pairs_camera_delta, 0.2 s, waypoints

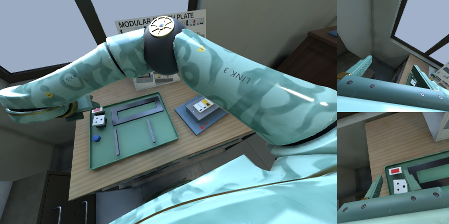R -312 -17 437, -18 2 98, 95 -26 18, 57. L -488 32 26, -48 -27 84, 78 -57 26, 110. Base. Head -23 57. Camera 1189, 0 -54 -84

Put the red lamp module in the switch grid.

R: position x=+2 y=+4 z=+18 rotation rx=+0.0 ry=+0.4 rz=-0.3 | L: position x=+0 y=+0 z=+0 | head pan=+0.1 tilt=-0.1
